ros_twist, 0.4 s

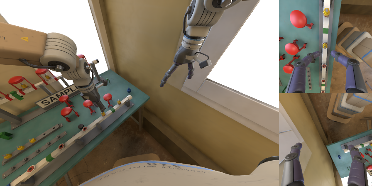R 384 -223 312, 0 0 -100, -22 98 0, 126, tips 0 -74 146, 0 74 147. L 388 156 170, 0 -1 -100, -74 -68 1, 29, tips 0 23 146, 0 -22 146. Base. Camera 96 -12 587, 65 -10 -75, -15 -99 0

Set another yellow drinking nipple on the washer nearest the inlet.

right_twist: {linear: {x: 0.001, y: 0.000, z: 0.000}, angular: {x: 0.00, y: 0.00, z: 0.00}}
right_gripper: {position: 0.126}
right_thumb: {thumb_x: 0.000, thumb_y: 0.000, thumb_z: 0.000}
right_index: {index_x: 0.000, index_y: 0.000, index_z: 0.000}
left_twist: {linear: {x: 0.001, y: 0.000, z: 0.004}, angular: {x: 0.00, y: 0.00, z: 0.00}}
left_gripper: {position: 0.029}
left_thumb: {thumb_x: 0.000, thumb_y: 0.000, thumb_z: 0.000}
left_index: {index_x: 0.000, index_y: 0.000, index_z: 0.000}
cmd_vel: {linear: {x: 0.000, y: 0.000}, angular: {z: 0.000}}
